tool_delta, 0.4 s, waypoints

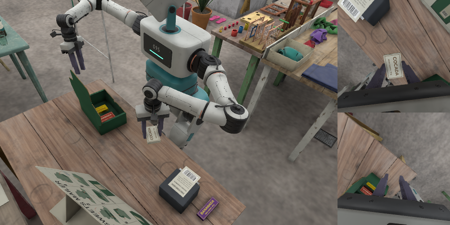R -435 779 1063, 11 98 -14, 29 10 95, 40. L -24 811 660, 0 100 0, -97 0 -25, 56. Base. Camera 1722, 4 71 70, 100 -6 0

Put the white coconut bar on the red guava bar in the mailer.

R501500501500500500500 L416576495500500550498 B500500500
